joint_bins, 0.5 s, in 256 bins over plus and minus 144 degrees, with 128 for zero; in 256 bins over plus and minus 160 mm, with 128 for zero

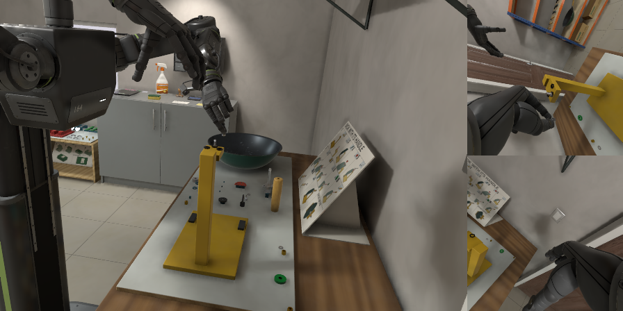R joints 4 119 21 121 104 -65 41, 432 -308 465, 0 0 -100, 100 0 0, 81, tips 13 -10 103, 18 89 104, 3 90 105, -11 90 102, -24 88 86. L joints 112 35 -110 121 62 -33 13, 478 -23 316, 50 -6 -86, -7 99 -11, 0, tips 13 -33 105, 14 -46 106, 5 -36 58, -9 -34 51, -18 -34 46. Torso joints 785. Base. Camera 609 -833 538, -12 94 -33, 99 15 8

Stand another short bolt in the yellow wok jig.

128 128 128 128 128 128 128 255 128 128 128 128 128 128 128 128 128 128 128 128 128 128 128 127 118 128 119 139 134 114 0 128 128 128 128 128 128 128 128 128 128 128 128 128 128 128 128 128 128 128
